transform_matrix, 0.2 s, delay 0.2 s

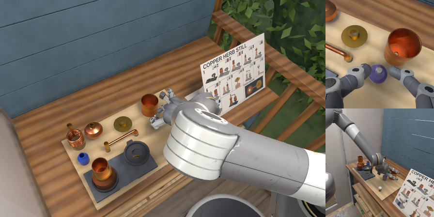R 599 -217 107, 63 -15 -76, -18 -98 4, 30, tips 0 -28 176, 30 125 157, 0 26 178, -30 125 157. Base. Camera 424 313 940, 16 -56 -81, -92 -38 7
matrix: 0.755 -0.176 0.631 0.599 -0.107 -0.983 -0.147 -0.217 0.647 0.043 -0.761 0.107; gripper: 0.030; thumb: 0.000 -0.028 0.176; index: 0.030 0.125 0.157; middle: 0.000 0.026 0.178; ring: -0.030 0.125 0.157
base: 0.000 0.000 0.000

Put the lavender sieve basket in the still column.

matrix: 0.756 -0.176 0.631 0.599 -0.106 -0.983 -0.147 -0.218 0.646 0.044 -0.762 0.107; gripper: 0.021; thumb: 0.000 -0.023 0.176; index: 0.030 0.125 0.156; middle: 0.000 0.021 0.178
